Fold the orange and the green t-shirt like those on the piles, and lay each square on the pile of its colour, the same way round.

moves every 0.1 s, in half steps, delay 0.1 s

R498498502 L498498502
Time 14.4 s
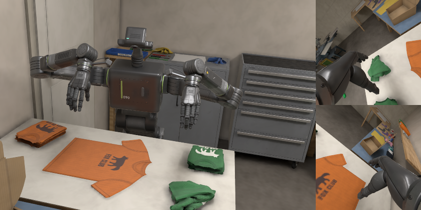C522 R430627569500600500486500401096t515488623i521606624m504606625r487607622l472604602e367607627 L537630549500600500514500599096t515512623i521394624m504394625r487393622l472396602e597624609

R498500502
L500500502
R500500502e498492504 L500500502e503492508
Re499486508 Le506482513
Re497482510 Le506478515
R498504502e497486508 Le506482513
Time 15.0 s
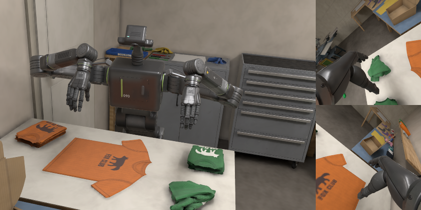C522 R430627568500600500486500401096t515488623i521606624m504606625r487607622l472604602e366605627 L537630549500600500514500599096t515512623i521394624m504394625r487393622l472396602e597622611

Re497482510 L498500500e504478514
Re497478512 Le506474517
Re497474512 Le506470519
R498500504e497476512 Le506470517
Re497478510 Le504474516
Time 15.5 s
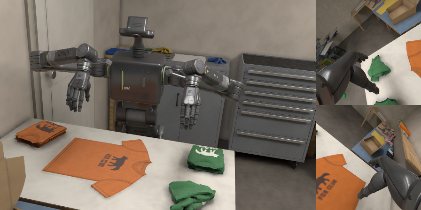C522 R430627568500600500486500401096t515488623i521606624m504606625r487607622l472604602e366600630 L537630549500600500514500599096t515512623i521394624m504394625r487393622l472396602e599615615

Re499476510 L498498502e504472516
Re499472510 Le504466516
Re499472510 Le504466516
R498498504e499476508 Le504472514
Re499480506 L500496502e503476510
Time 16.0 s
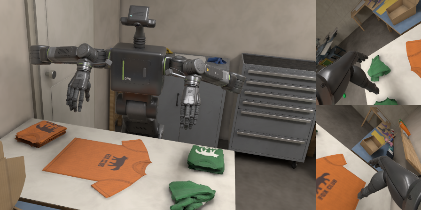C522 R430627569500600500486500401096t515488623i521606624m504606625r487607622l472604602e365593633 L537630549500600500514500599096t515512623i521394624m504394625r487393622l472396602e600607619

R498498502e498484504 Le503480508
Re500488502 Le503484506
R500494502e500490502 Le500488504
Re502494500
hold
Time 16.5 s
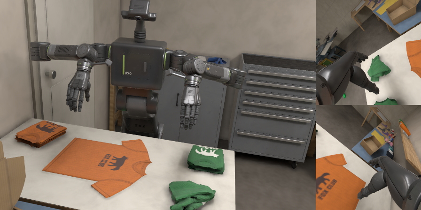C522 R430627569500600500486500401096t515488623i521606624m504606625r487607622l472604602e365589634 L537630549500600500514500599096t515512623i521394624m504394625r487393622l472396602e601602621

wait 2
R498496502
hold
R498498502t500502501i500498501m500497500r500497500l500498501 L496498502t500498501i500502501m500503500r500503500l500502501
R492508503t500508501i500492501m500492500r500492500l500494503 L488508503t500492501i500508501m500508500r500509500l500506503
R484524504t500511501i500489501m500488500r500488500l500492504 L478522505t500489501i500511501m500512500r500512500l500508504
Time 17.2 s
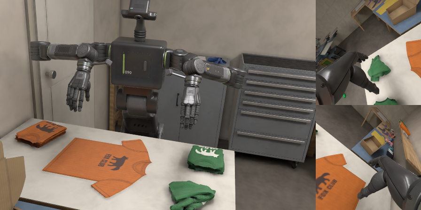C522 R430627569500600500486500401096t515488623i521605624m504606625r487606622l472604602e365588634 L537630549500600500514500599096t515512623i521395624m504394625r488394622l472396602e601602621

R476540505500502500500t500512500i500487500m500488500r500488500 L468536504500502500500t500488500i500513500m500512500r500512500
R472548503t500512500i500489500m500488500r500488500l500496502 L458546503t500488500i500511500m500512500r500512500l500504502
R468558504500502500500t500513500i500488500m500488500r500488500l501493503 L450554504498502500500t500487500i500512500m500512500r500512500l501507503
R466562504500502500500t500512500i500489500m500488500r500488500l501488503 L448558504498502500500t500488500i500511500m500512500r500512500l501512503
R465564506t500509500i500496500m500499500r500495500 L448560504500502500500t500491500i500504500m500501500r500505500
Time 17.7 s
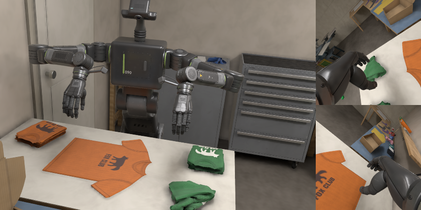C522 R425636569500600500485500401070t515504624i521589625m504590625r488590622l472596607e361594638 L530639550500600500515500599070t515496624i521411625m504410625r488411622l472404607e597607617

R465564506498502500500t500501500i500499500m500499500l500497500 L448560504500502500500t500499500i500501500m500501500l500503500
R464564504498504500500t500502500i500498500m500498500r500498500l500497500 L448562504500504500500t500499500i500501500m500501500r500501500l500503500
R466564504t501514498i500491499m500493499r500498500 L448562502t500488498i500509499m500507499r500502500e469524478
R466566504t500501500i500498500m500498500l500498500 L448562502t500499500i500502500m500502500l500502500
R466566504500502500500t500504500i500498500m500498500l500499500 L448562504498502500500t500495500i500503500m500502500l500501500
